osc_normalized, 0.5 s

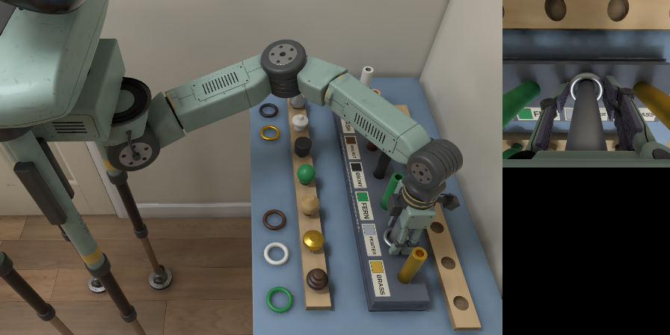R 801 -155 65, 0 0 -100, 0 -100 0, 55. Base. Camera 475 -631 901, 1 62 -78, 100 -1 0

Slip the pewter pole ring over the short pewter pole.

[0.000, 0.000, 0.000, 0.000, 0.000, 0.000, -0.16, 0.000, 0.000, 0.000]
